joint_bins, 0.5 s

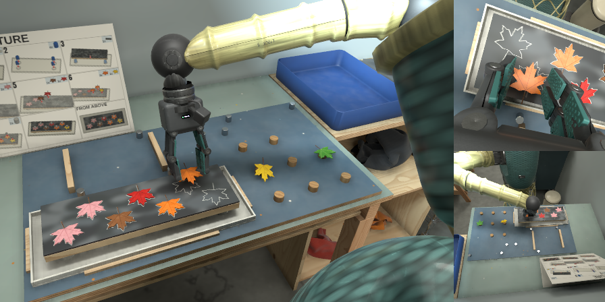R joints 119 27 68 106 131 82 -110, 608 6 112, -32 1 -95, 4 100 0, 50. Torso joints 482. Camera 26 230 649, 69 -37 -62, -44 -89 4

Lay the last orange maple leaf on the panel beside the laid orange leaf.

125 126 128 128 128 125 130 101 128
